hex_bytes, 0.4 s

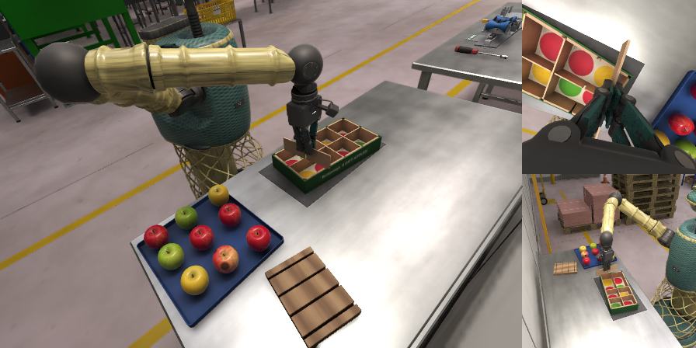R 65 460 607, 0 100 0, -69 -1 -73, 2. Camera 599, -9 67 74, 99 14 0

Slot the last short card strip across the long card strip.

6A25BF8BF7F0813AB9FFF
